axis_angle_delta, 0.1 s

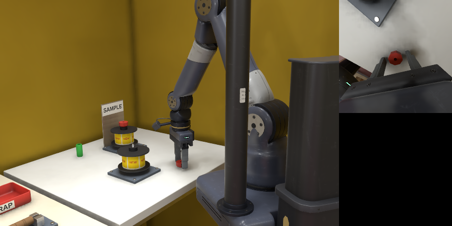R 361 148 18, 0 0 -100, 100 3 0, 57. Camera -779 531 491, 93 -28 -24, -30 -96 -3

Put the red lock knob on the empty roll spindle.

position: 0.0 0.1 -0.2; rotation: 0.14 -0.54 -0.83 0.1; gripper: 2.8
